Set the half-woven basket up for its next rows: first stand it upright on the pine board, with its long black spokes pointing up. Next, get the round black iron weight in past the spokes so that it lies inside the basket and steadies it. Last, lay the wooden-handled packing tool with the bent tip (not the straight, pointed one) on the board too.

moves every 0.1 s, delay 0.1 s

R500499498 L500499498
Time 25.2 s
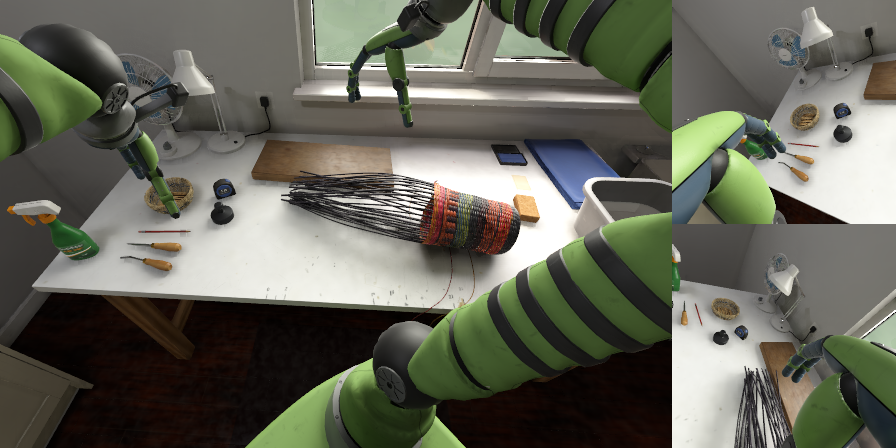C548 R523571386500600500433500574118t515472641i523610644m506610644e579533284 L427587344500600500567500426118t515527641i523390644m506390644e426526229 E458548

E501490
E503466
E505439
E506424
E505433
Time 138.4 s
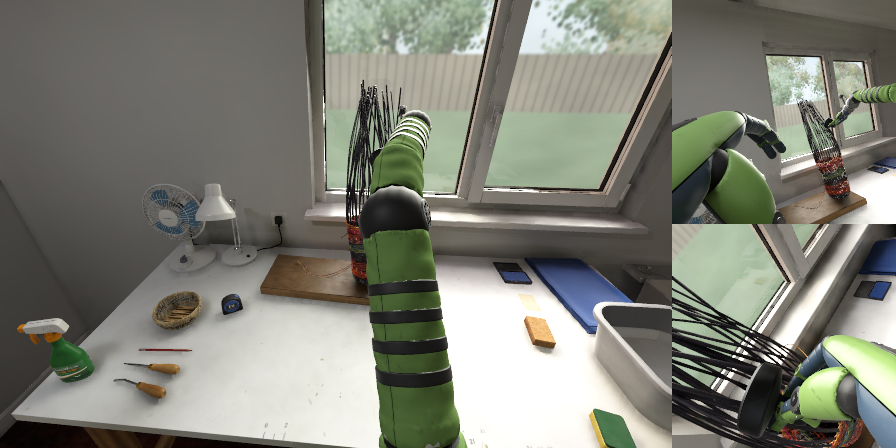C528 R535578484437553558578545544000t515539647i515555643m507538569e525555348 L363572334564568536477561424118t515527641i523390644m506390644e378557223 E460529

hold
hold
R500496496
hold
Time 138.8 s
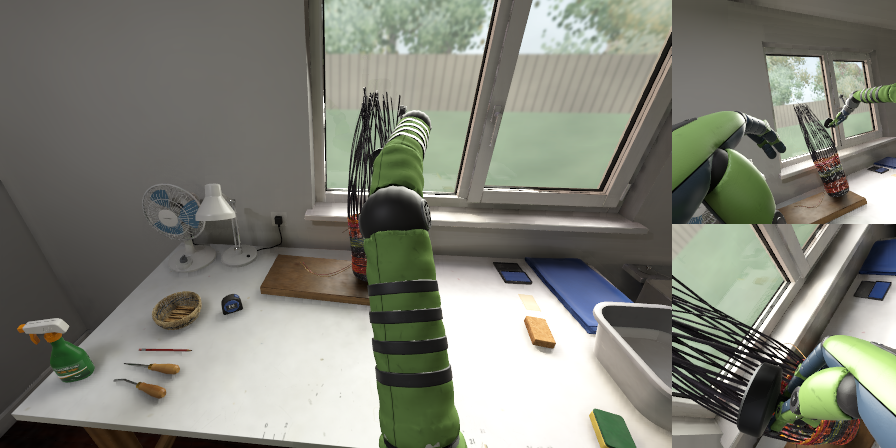C528 R535578484437553558578545544000t515539647i515555643m507538569e525555348 L363572334564568536477561424118t515527641i523390644m506390644e378557223 E460529

hold
R500496497
hold
hold
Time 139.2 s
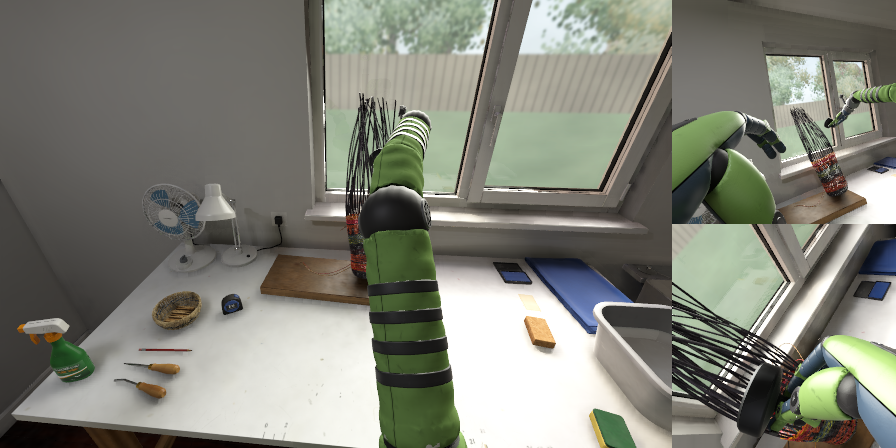C528 R535578484437553558578545544000t515539647i515555643m507538569e525555348 L363572334564568536477561424118t515527641i523390644m506390644e378557223 E460529

hold
hold
R500496502502501501500
R500495507504502503500
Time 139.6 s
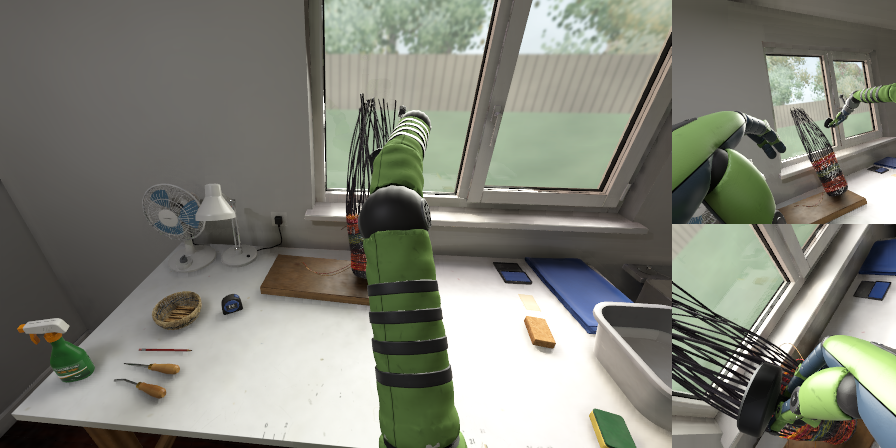C528 R535578484437553558578545544000t515539647i515555643m507538569e525555348 L363572334564568536477561424118t515527641i523390644m506390644e378557223 E460529

R500494514507504506500
R499493519510505507500
R498492522511505509500
R499491524512506509500t498522495i505466480
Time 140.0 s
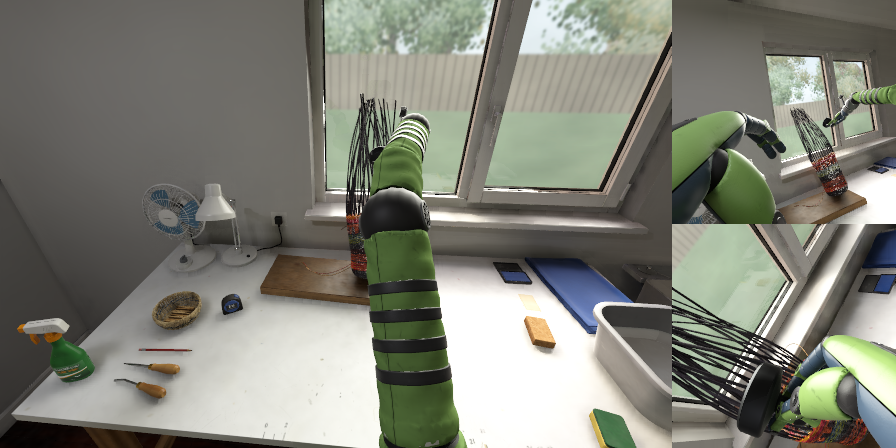C528 R535577490437544564577547544000t515539647i515555643m507538569e525557350 L363572334564568536477561424118t515527641i523390644m506390644e378557223 E460529

R499491524512506509500
R499492524512506509500
R498492524512506509500
R499492524512506509500
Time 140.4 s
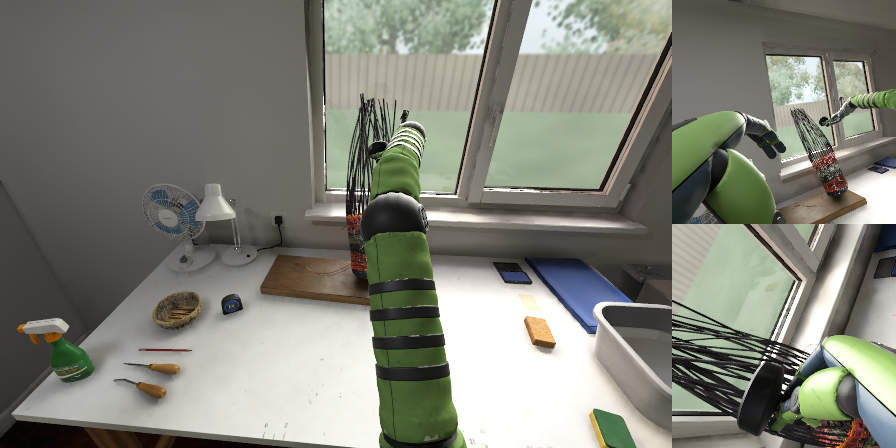C528 R534574499437528572574550545000t515539647i514555643m507538569e526562355 L363572334564568536477561424118t515527641i523390644m506390644e378557223 E460529

R498492524512506509500
R498493523512506509500
R498493520510505508500
R498494515508504506500
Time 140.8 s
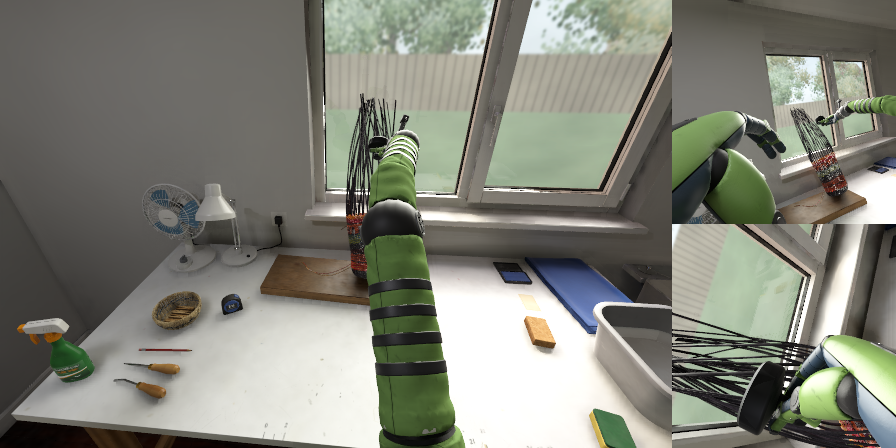C528 R534572509440511579571553546000t515540647i514555643m507538569e527567359 L363572334564568536477561424118t515527641i523390644m506390644e378557223 E460529

R499494508
R499496502503501501500
R500496499
hold
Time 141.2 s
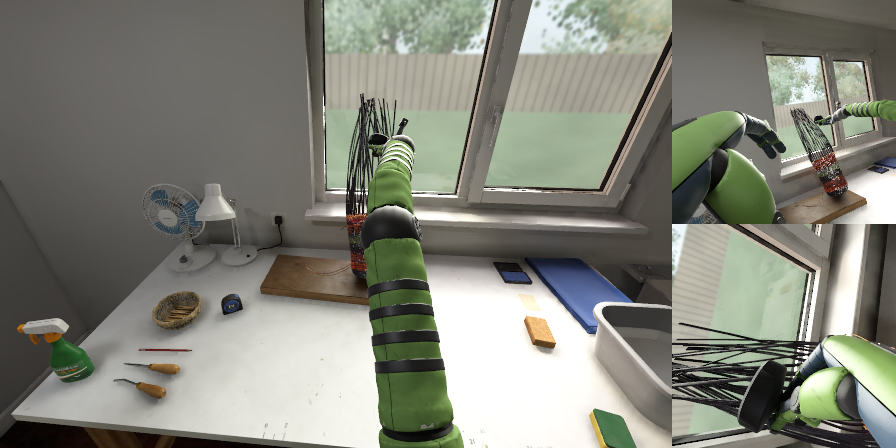C528 R533571512442505581570553547000t515540647i514555643m507538569e527570361 L363572334564568536477561424118t515527641i523390644m506390644e378557223 E460529

hold
hold
R499501500
R499505502
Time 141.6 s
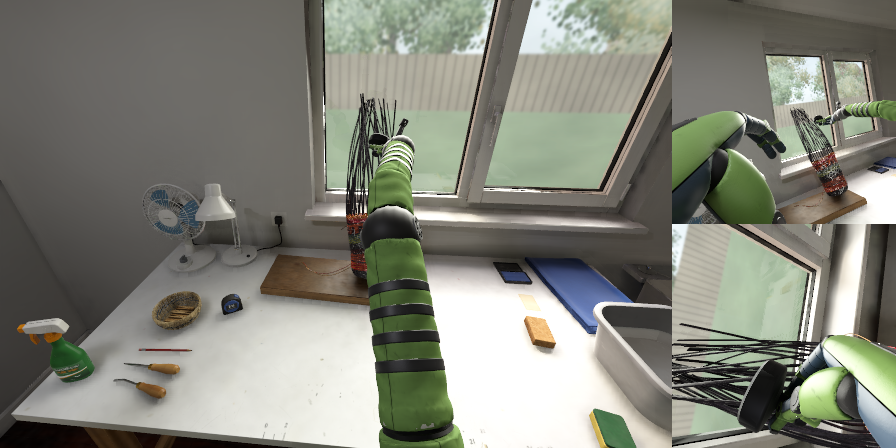C528 R533571513442504581570553547000t515540647i514555643m507538569e527570361 L363572334564568536477561424118t515527641i523390644m506390644e378557223 E460529

R498509505
R498511506
R498511507t497521495m500499497
R498511507
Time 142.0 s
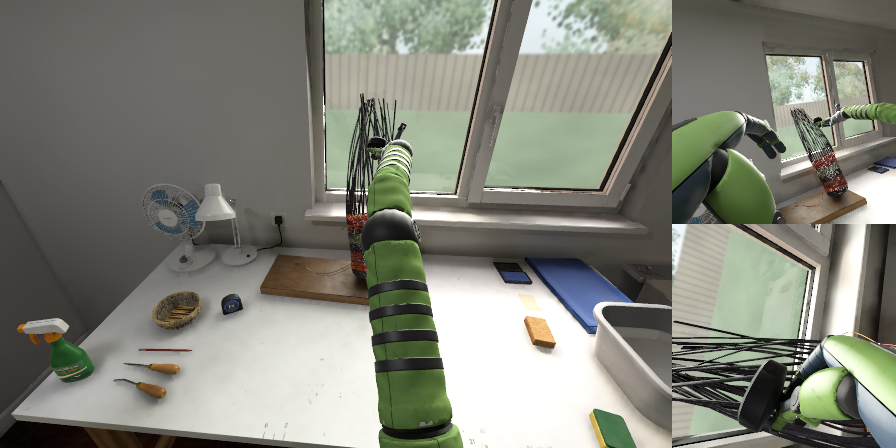C528 R533576516442505581570553547000t515540647i514555643m507538569e527573364 L363572334564568536477561424118t515527641i523390644m506390644e378557223 E460529

R498511506
R498512506
R498512506
R498511507
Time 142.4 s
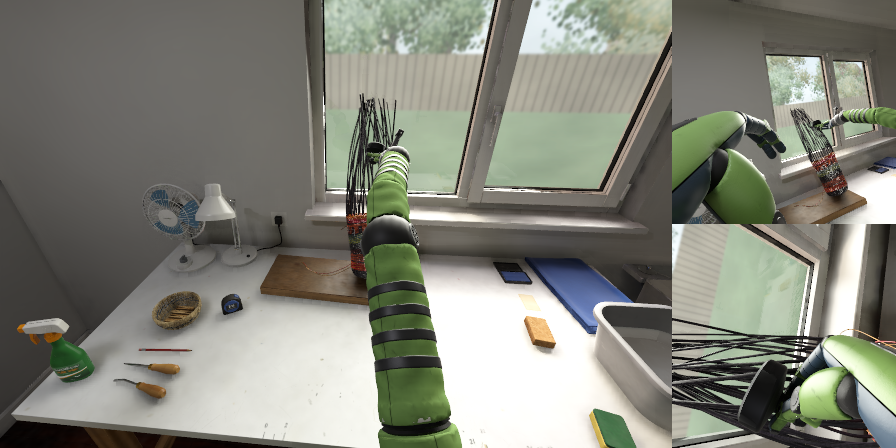C528 R532580519442505581570553547000t515540647i514555643m506538569e528578367 L363572334564568536477561424118t515527641i523390644m506390644e378557223 E460529

R498511507
R498511507
R497511506
R498512506
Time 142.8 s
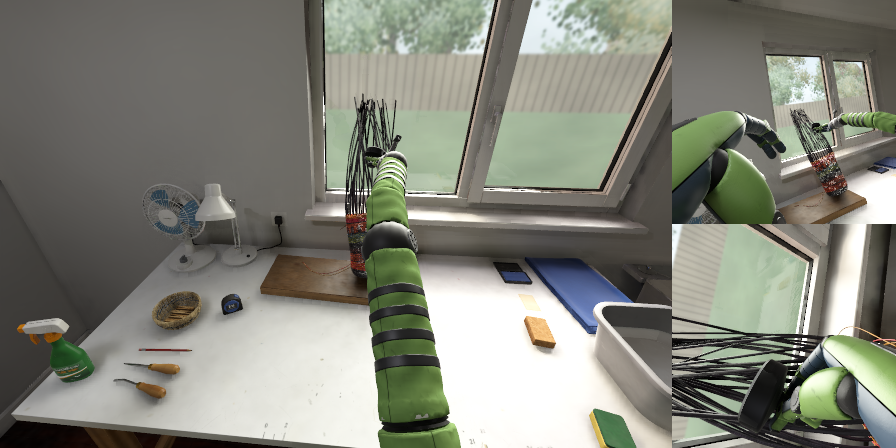C528 R531585522442505581570553547000t515540647i514555643m506538569e529583370 L363572334564568536477561424118t515527641i523390644m506390644e378557223 E460529

R498511506
R498511506
hold
R499503501
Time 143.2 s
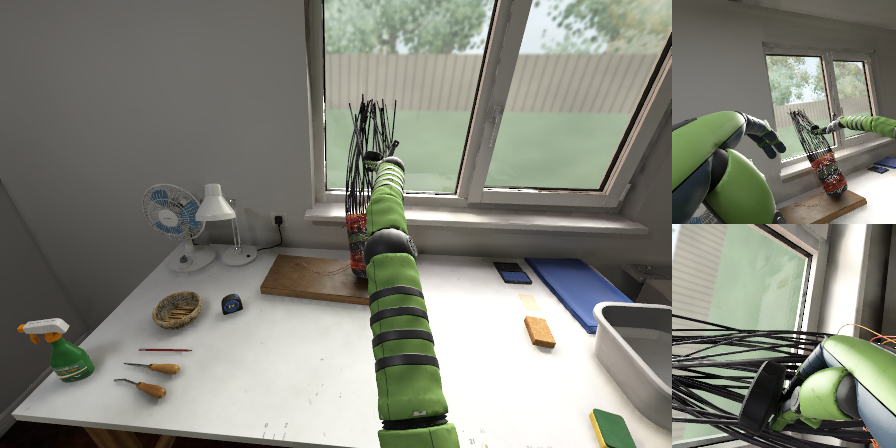C528 R531590525442504581570553548000t514539647i515555643m506538569e530589373 L363572334564568536477561424118t515527641i523390644m506390644e378557223 E460529

hold
hold
hold
R500502498500501499500
R500507499499501499500
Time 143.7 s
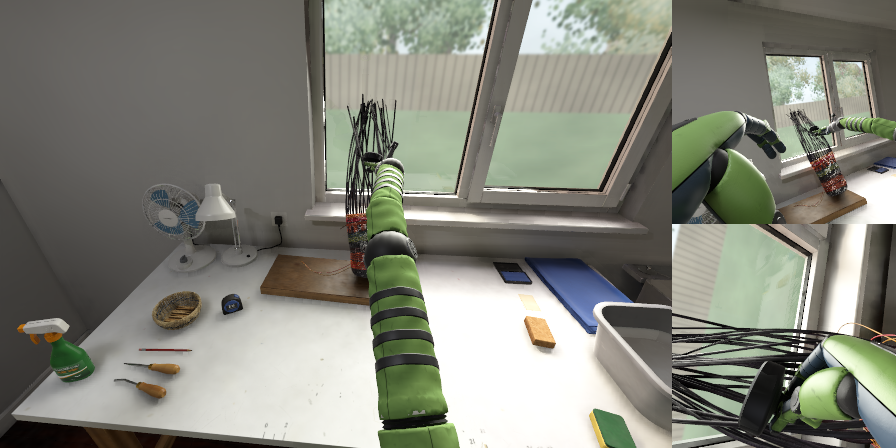C528 R531590525442504581570553548000t514539647i515555643m506538569e530589373 L363572334564568536477561424118t515527641i523390644m506390644e378557223 E460529

R500512500
R501515500498501500500
R501516501
R501516501498501500500
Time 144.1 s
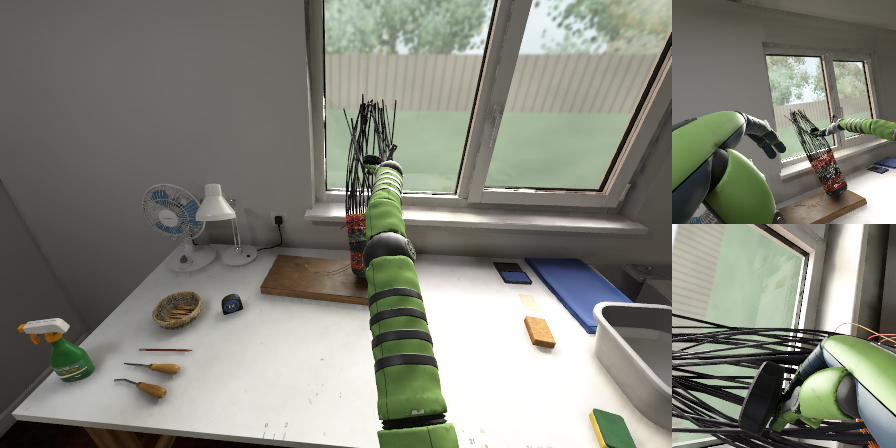C528 R531594526443506582571554546000t515539647i515555643m506537568e529591374 L363572334564568536477561424118t515527641i523390644m506390644e378557223 E460529

R501519502498500499500
R501521502497500499500
R502523502t494524495i505466480
R502523502
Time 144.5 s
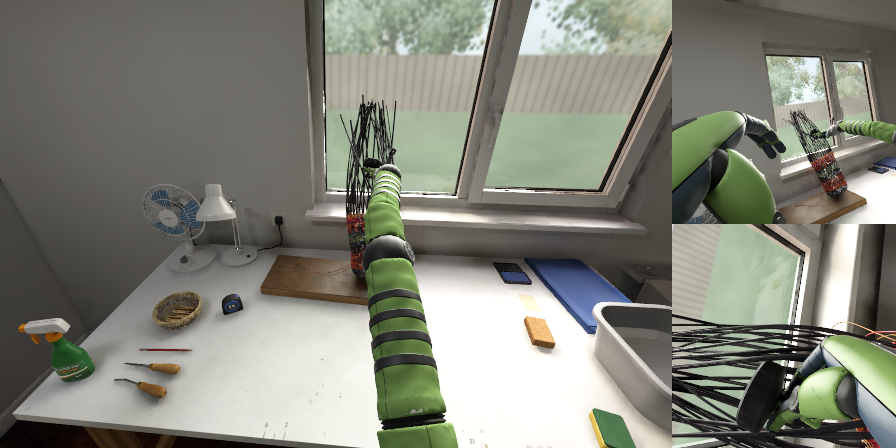C528 R531597527443507582571554545000t518537647i515554643m506537568e530594375 L363572334564568536477561424118t515527641i523390644m506390644e378557224 E460529

R502521502498500500500
Rt500529494i504470484
R502513502498500500500
hold
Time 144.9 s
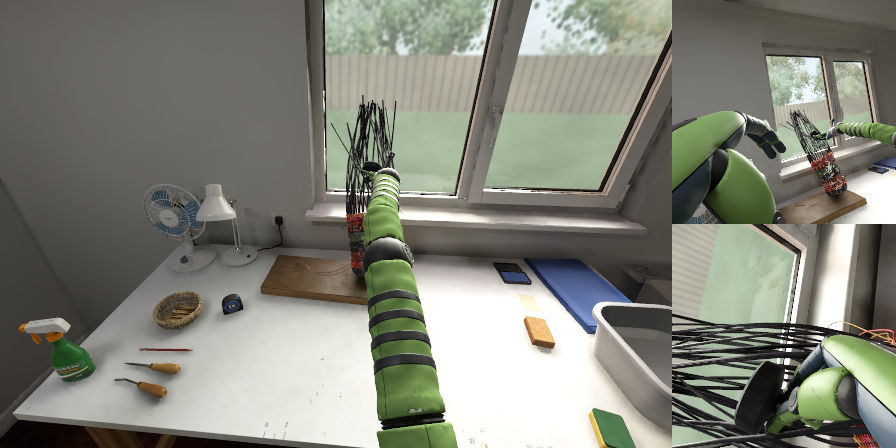C528 R530600528443508582572554544000t519535647i515552643m506537567e530595376 L363572335564568536477561424118t515527641i523390644m506390644e378558224 E460529

hold
hold
hold
R503506497498501497500t495531494
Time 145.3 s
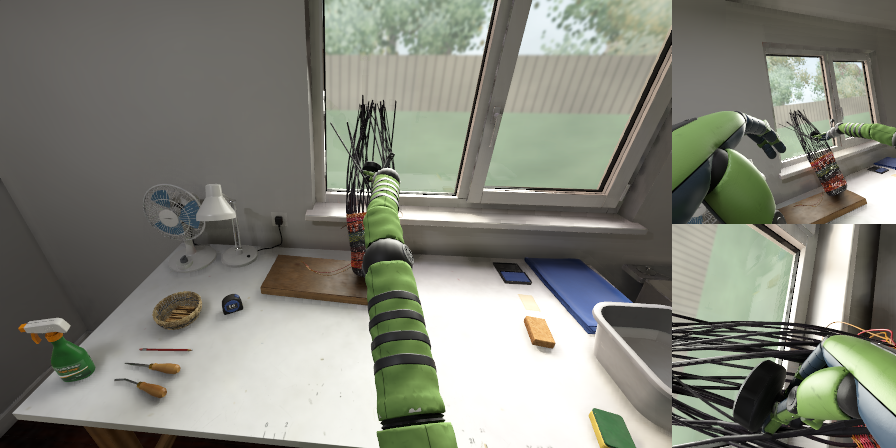C528 R530601528443509582572554544000t521534647i515552643m507537566e530595376 L363572335564568536477561424118t515527641i523390644m506390644e378558224 E460529

R503504493496501494500
R503502489495501491500
R503501486494501489500
R503501484493501488500e481485492
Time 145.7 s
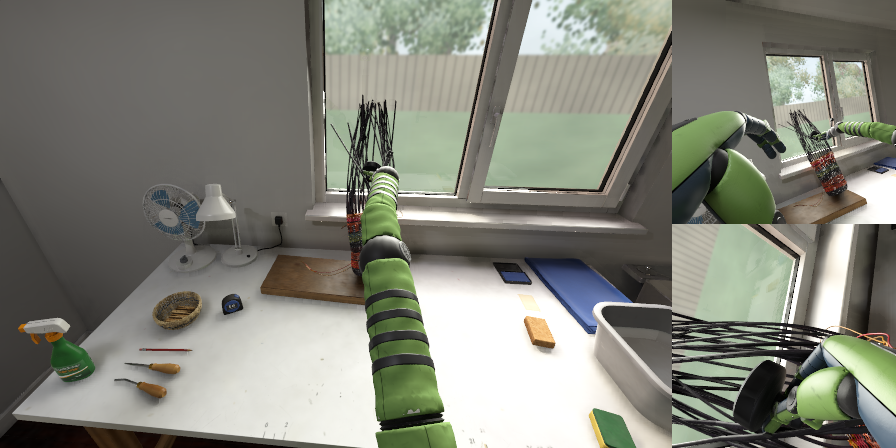C528 R531601525445515582575551541000t521535647i515552643m507537566e526590374 L363572335564568536477561424118t515527641i523390644m506390644e378557224 E460529

R503500482493500487500e480485492
R503500480493499488500t492525494i505471483e483483492
R504501478493498488500
R504503478493498488500
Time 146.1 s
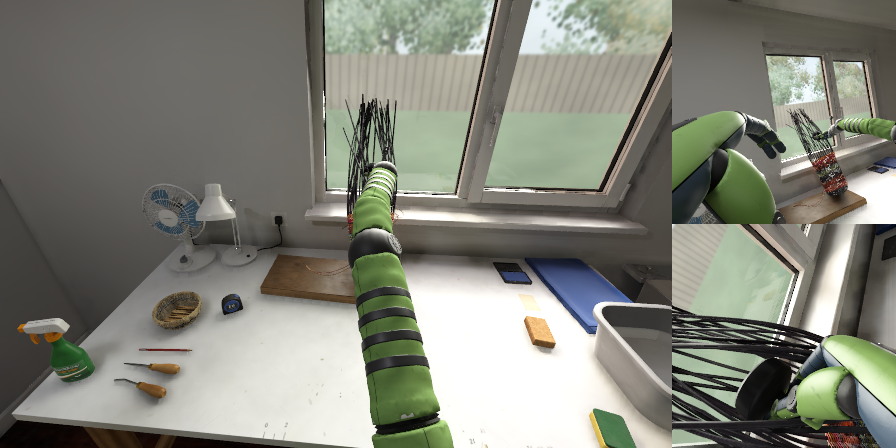C528 R531601519448528580582544538000t523540647i515552643m507537566e520584370 L363572334564568536477561424118t515527641i523390644m506390644e378557223 E460529

R503503478493497488500
R503504478493497489500t491524494
R503504478494497489500
R503504478494497489500
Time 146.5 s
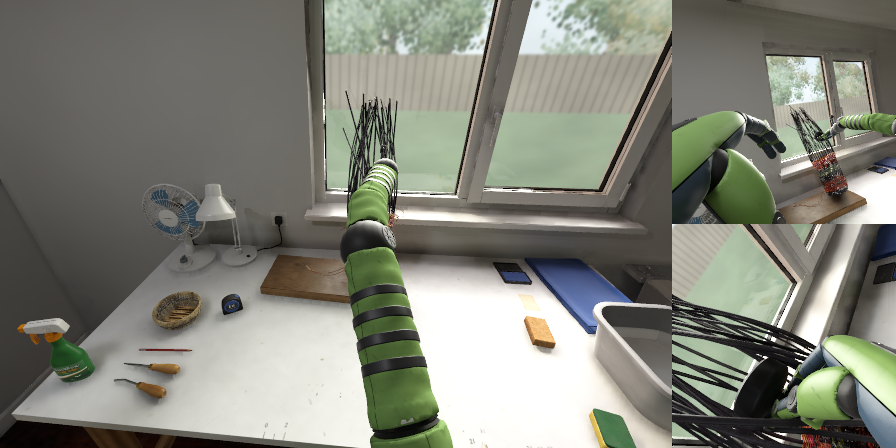C528 R532604512449541576585537537000t522540647i516553643m507537566e517577365 L363572334564568536477561424118t515527641i523390644m506390644e378557223 E460529

R502504479494497489500
R502503480494497490500
R502502482495497492500
R501502488496498494500
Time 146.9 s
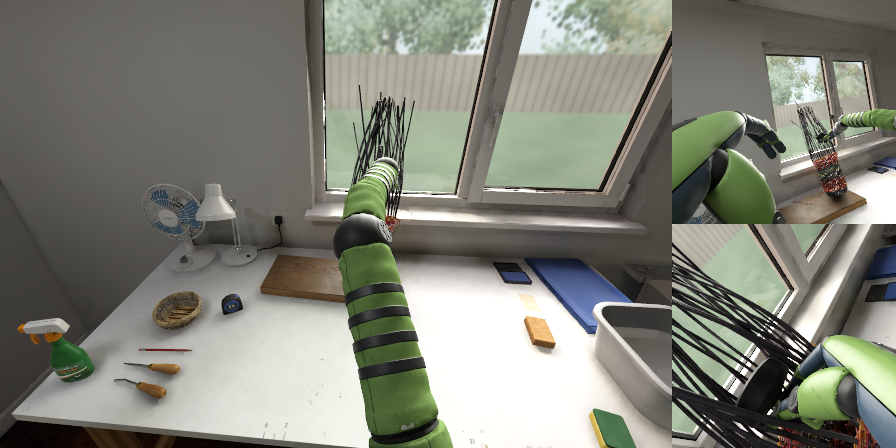C528 R533606505452552571588530538000t520540647i516554643m506537566e514573361 L363572334564568536477561424118t515527641i523390644m506390644e378557223 E460529

hold
R500496498
hold
hold
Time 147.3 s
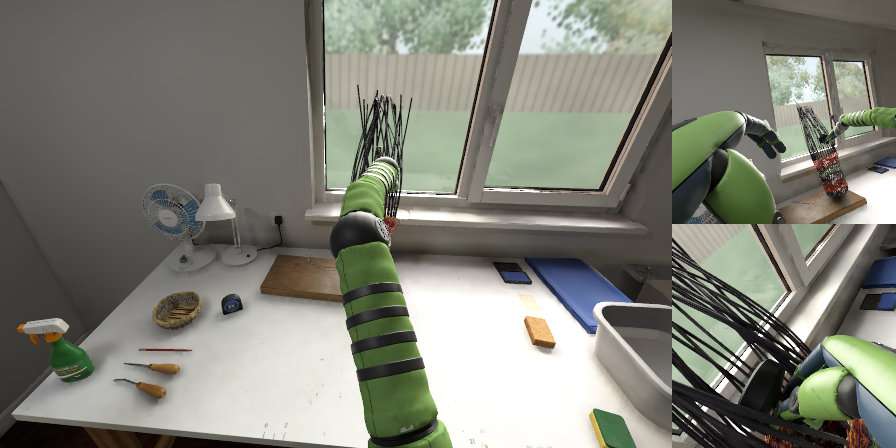C528 R533607503453556568588527538000t518541647i516554643m506537566e513572361 L363572334564568536477561424118t515527641i523390644m506390644e378557223 E460529

hold
hold
hold
R500494498
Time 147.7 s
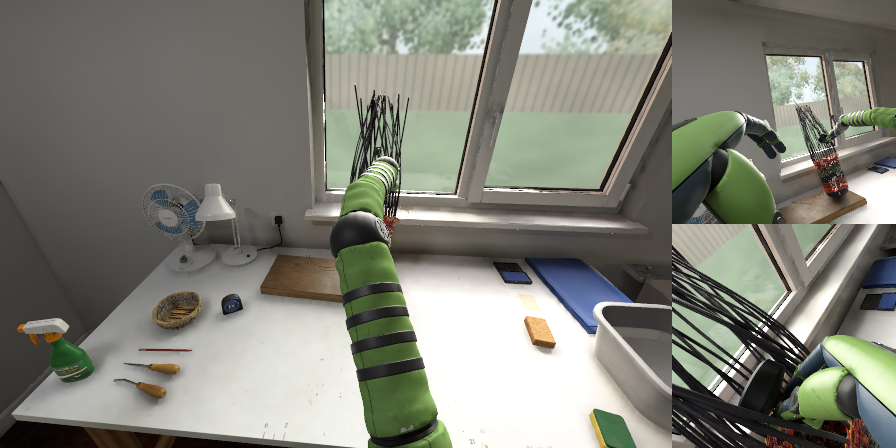C528 R533607503453556568588527538000t517541647i516554643m506537566e513572361 L363572334564568536477561424118t515527641i523390644m506390644e378557223 E460529

hold
hold
hold
hold
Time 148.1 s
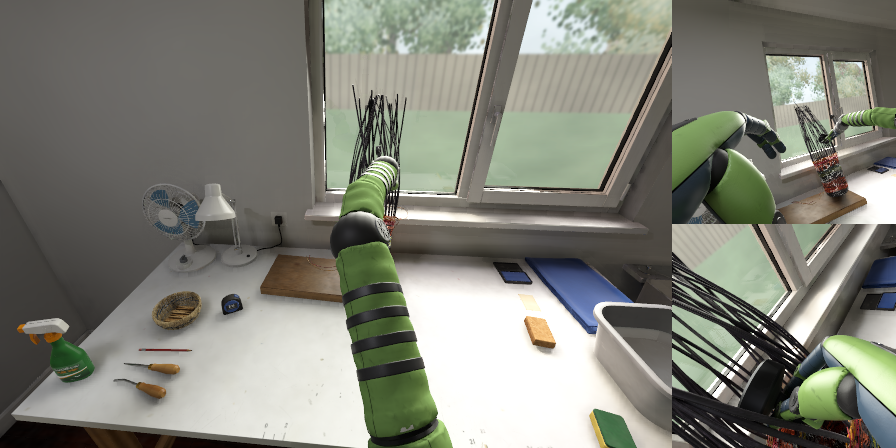C528 R533607503453556568588528538000t517541647i516554643m506537566e513572361 L363572334564568536477561424118t515527641i523390644m506390644e378557223 E460529

hold
R501498493501502501500
R501500489500504503500
R501503484499507504500t498522494i504468482
R500505483498508505500
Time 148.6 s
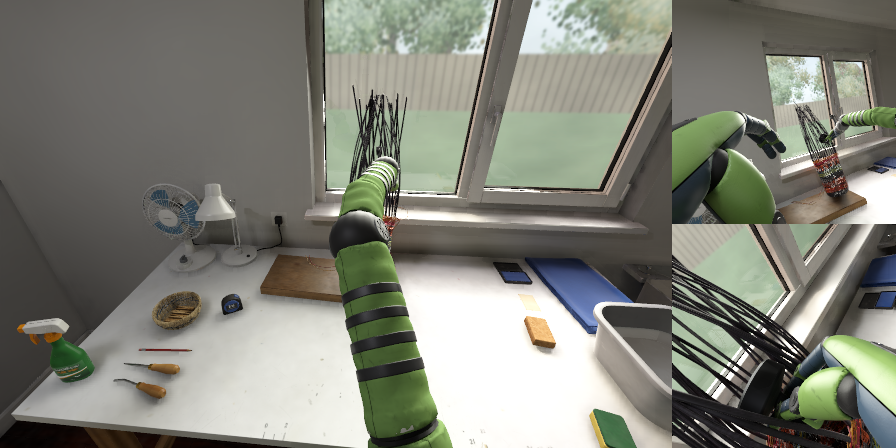C528 R534607502454555570589530536000t517541647i516554643m506537566e512571359 L363572334564568536477561424118t515527641i523390644m506390644e378557223 E460529

R500507482498508505500
R500507483498508506500
R501507483498508505500
R500507483497508505500
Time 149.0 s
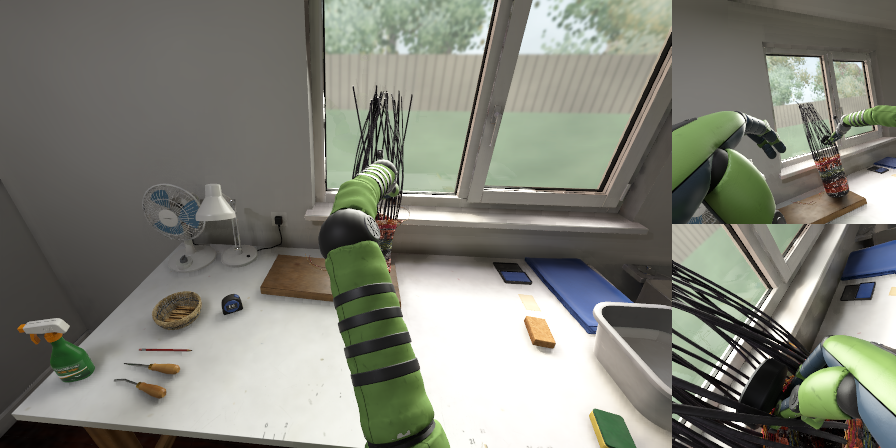C528 R534610497457554572589536526000t518540647i514554643m506538566e507568356 L363572334564568536477561424118t515527641i523390644m506390644e378557223 E460529

R501507484497507505500
R500506486498507505500
R501504490
hold
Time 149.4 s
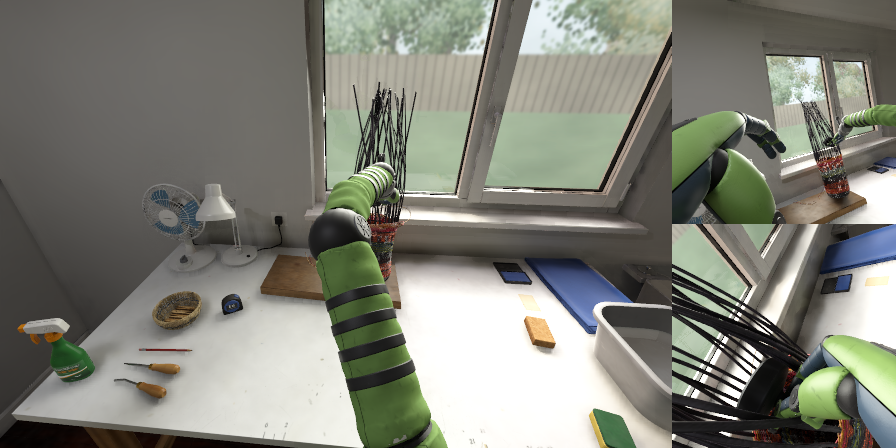C528 R534612492460554574589542517000t518541647i514554643m506538566e503567354 L363572334564568536477561424118t515527641i523390644m506390644e378557223 E460529

hold
hold
hold
hold
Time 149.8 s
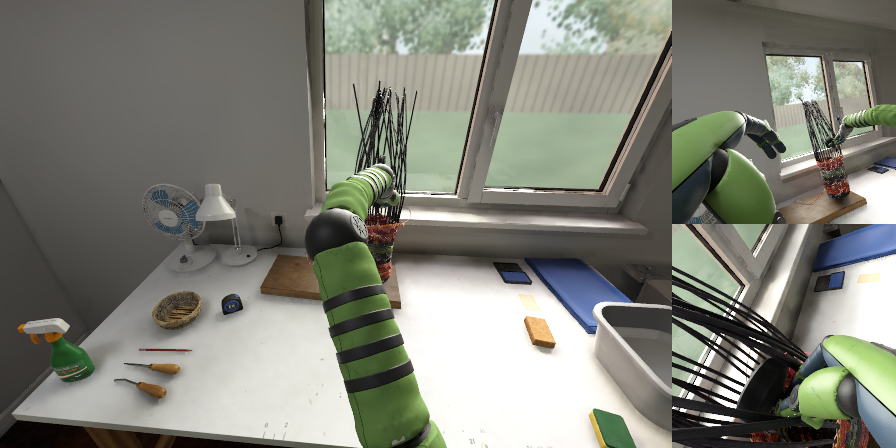C528 R534613492461554574589543516000t518541647i514554643m506538566e503567354 L363572334564568536477561424118t515527641i523390644m506390644e378557223 E460529

hold
hold
hold
hold
R500498498
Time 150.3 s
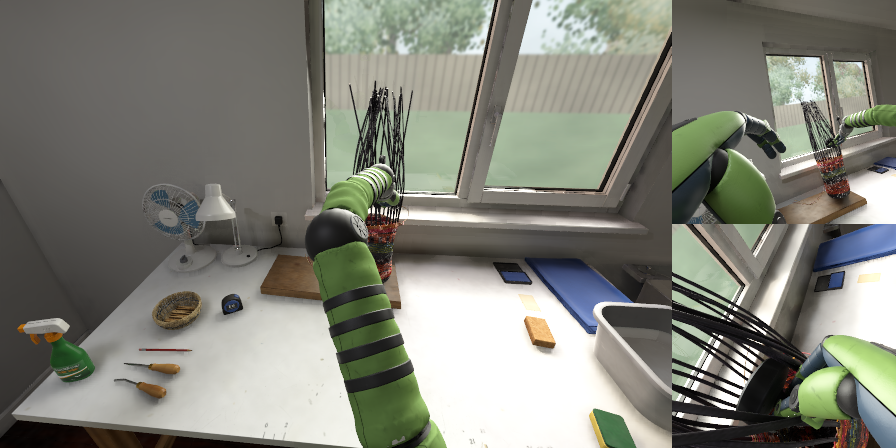C528 R534613492461554574589543516000t518541647i514554643m506538566e503567354 L363572334564568536477561424118t515527641i523390644m506390644e378557223 E460529

R499499496498499500500
R499501493494499500500
R498503491490498501500
R498504490488498501500t496522495i506467481
R498505489487497501500
